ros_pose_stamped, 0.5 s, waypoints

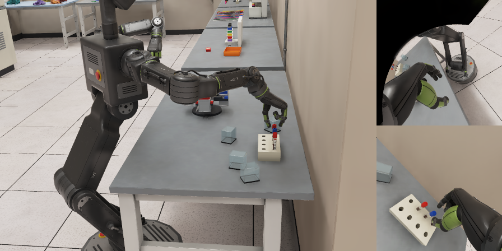R 421 -541 978, -1 -1 -100, 89 -45 0, 16, tips 15 24 124, 15 69 126, 7 43 74, -10 40 66, -21 39 60. L 386 359 1045, 0 0 -100, 67 74 0, 55, tips 15 -12 124, 24 -81 125, 6 -82 126, -10 -40 66, -22 -39 59. Base. Camera -639 -1641 1606, 48 79 -38, 84 -54 -5
right_pose: {position: {x: 0.4206, y: -0.5406, z: 0.9783}, orientation: {x: 0.852, y: 0.523, z: -0.007, w: 0.002}}
right_gripper: {position: 0.0165}
right_thumb: {thumb_x: 0.0151, thumb_y: 0.0244, thumb_z: 0.1242}
right_index: {index_x: 0.0150, index_y: 0.0685, index_z: 0.1257}
right_middle: {middle_x: 0.0066, middle_y: 0.0433, middle_z: 0.0740}
right_ring: {ring_x: -0.0098, ring_y: 0.0404, ring_z: 0.0662}
right_little: {little_x: -0.0210, little_y: 0.0388, little_z: 0.0597}
left_pose: {position: {x: 0.3860, y: 0.3591, z: 1.0449}, orientation: {x: 0.360, y: 0.933, z: -0.001, w: 0.001}}
left_gripper: {position: 0.0549}
left_thumb: {thumb_x: 0.0152, thumb_y: -0.0117, thumb_z: 0.1244}
left_index: {index_x: 0.0239, index_y: -0.0814, index_z: 0.1254}
left_middle: {middle_x: 0.0059, middle_y: -0.0818, middle_z: 0.1257}
left_ring: {ring_x: -0.0100, ring_y: -0.0401, ring_z: 0.0660}
left_little: {little_x: -0.0217, little_y: -0.0393, little_z: 0.0593}
base: {forward: 0.0000, left: 0.0000, turn_left: 0.000}

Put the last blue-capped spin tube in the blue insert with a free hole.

right_pose: {position: {x: 0.4220, y: -0.5403, z: 0.9526}, orientation: {x: 0.851, y: 0.526, z: -0.006, w: 0.002}}
right_gripper: {position: 0.0042}
right_thumb: {thumb_x: 0.0152, thumb_y: 0.0319, thumb_z: 0.1242}
right_index: {index_x: 0.0162, index_y: 0.0571, index_z: 0.1258}
right_middle: {middle_x: 0.0066, middle_y: 0.0434, middle_z: 0.0742}
right_ring: {ring_x: -0.0099, ring_y: 0.0405, ring_z: 0.0656}
right_little: {little_x: -0.0207, little_y: 0.0387, little_z: 0.0597}
left_pose: {position: {x: 0.3861, y: 0.3588, z: 1.0449}, orientation: {x: 0.360, y: 0.933, z: -0.002, w: 0.001}}
left_gripper: {position: 0.0551}
left_thumb: {thumb_x: 0.0145, thumb_y: -0.0110, thumb_z: 0.1244}
left_index: {index_x: 0.0239, index_y: -0.0820, index_z: 0.1254}
left_middle: {middle_x: 0.0059, middle_y: -0.0823, middle_z: 0.1258}
left_ring: {ring_x: -0.0101, ring_y: -0.0401, ring_z: 0.0659}
left_little: {little_x: -0.0215, little_y: -0.0396, little_z: 0.0590}
